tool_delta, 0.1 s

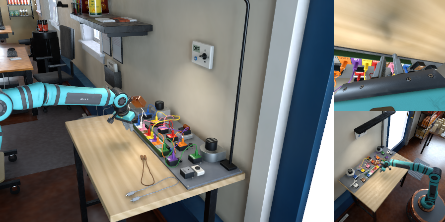R -192 711 1479, 20 92 35, -86 -1 52, 21. Camera 802, 1 38 93, 100 -2 0

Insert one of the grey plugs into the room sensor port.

R561442478504523510500
